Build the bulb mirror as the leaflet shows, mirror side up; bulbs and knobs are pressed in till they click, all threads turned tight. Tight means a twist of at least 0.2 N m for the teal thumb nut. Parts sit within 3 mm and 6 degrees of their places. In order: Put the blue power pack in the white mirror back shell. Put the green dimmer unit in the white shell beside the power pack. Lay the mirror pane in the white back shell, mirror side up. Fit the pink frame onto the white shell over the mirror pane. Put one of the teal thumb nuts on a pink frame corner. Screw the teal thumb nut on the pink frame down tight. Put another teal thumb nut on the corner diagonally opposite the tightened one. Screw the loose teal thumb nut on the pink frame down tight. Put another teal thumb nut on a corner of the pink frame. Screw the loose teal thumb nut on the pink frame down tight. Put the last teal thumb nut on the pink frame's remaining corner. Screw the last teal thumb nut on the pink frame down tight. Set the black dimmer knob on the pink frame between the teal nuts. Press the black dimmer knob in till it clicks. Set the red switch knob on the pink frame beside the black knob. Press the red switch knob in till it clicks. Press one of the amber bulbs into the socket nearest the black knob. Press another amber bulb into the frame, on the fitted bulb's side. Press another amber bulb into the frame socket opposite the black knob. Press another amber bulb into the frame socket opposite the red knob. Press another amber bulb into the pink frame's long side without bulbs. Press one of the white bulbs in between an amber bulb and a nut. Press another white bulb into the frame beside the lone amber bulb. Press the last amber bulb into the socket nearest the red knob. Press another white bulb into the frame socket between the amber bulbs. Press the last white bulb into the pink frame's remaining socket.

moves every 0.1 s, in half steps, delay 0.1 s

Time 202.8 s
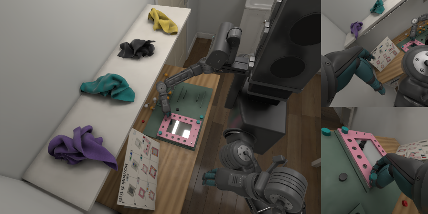C557 R485798428499600501507501400017t515531624i525563626m506563626r490540560e560728475 L538668280500600500593500464096t515512623i521394624m504394625r487393622e583697230

R503500501499602503500t502514496r500501497
R502500499499594503500i497491497e572514523
R501500497498588501500e570538498
R501500497500584500500r500501499e565552481
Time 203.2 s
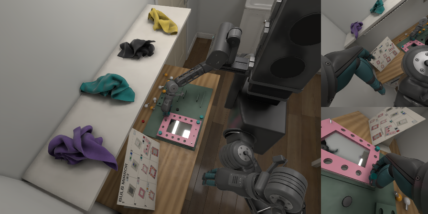C557 R485798428499600501440500420017t515531624i524563626m507563626r490541557e576730484 L538668280500600500593500464096t515512623i521394624m504394625r487393622e583697230

R502500499500586500500
R502500499501586502500
R501500497501592502500r500501499
R499500498500602500500
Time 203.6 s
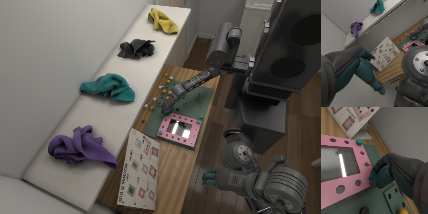C557 R485798428499600500407499463017t514531624i524563626m507563626r490542556e587740479 L538668280500600500593500464096t515512623i521394624m504394625r487393622e583697230

R499500498500610500500
R499500498502614499500
R499500498502616499500
R499500498502616499500
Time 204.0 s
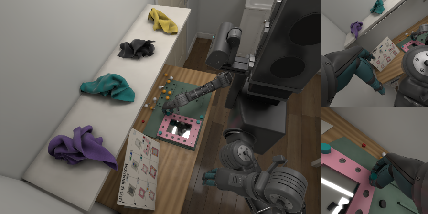C557 R485798428499600499412499547017t515531624i524563626m507563626r490543556e590753461 L538668280500600500593500464096t515512623i521394624m504394625r487393622e583697230

R501498497502594499500
R501498497502550499500
hold
hold
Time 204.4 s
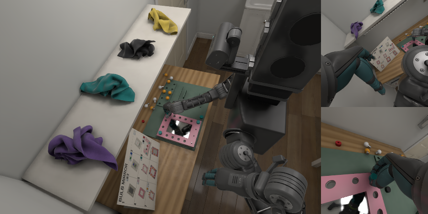C557 R485798428498600500448499586017t515530624i524563626m507563626r490543556e583760442 L538668280500600500593500464096t515512623i521394624m504394625r487393622e583697230

R501498497502500499500
hold
hold
R500498500500498500500t501508498i499495499m500495498
R500500500500494500500t500501500i500499500m500499500
